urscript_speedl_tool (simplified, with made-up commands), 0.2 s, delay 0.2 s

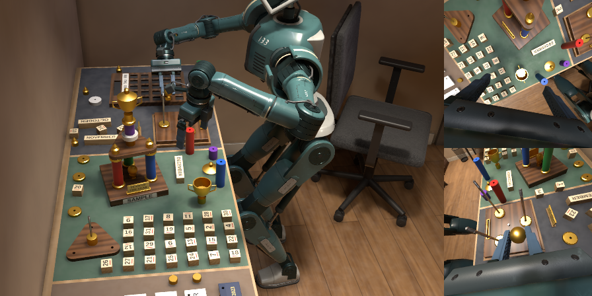R -159 1070 1756, 12 71 -70, -99 1 -16, 29. L -49 926 1289, -12 99 7, 54 0 84, 110. Base. Camera 1202, 2 60 80, 100 -4 0

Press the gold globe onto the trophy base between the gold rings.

right: speedl(in_tool([0.036, -0.015, 0.023, 0.51, 0.00, -0.51]), a=5)
right: rq_move(255)
left: speedl(in_tool([0.000, 0.000, 0.000, 0.00, 0.00, 0.00]), a=5)
left: rq_move(0)
set_base([0.000, 0.000, 0.00])
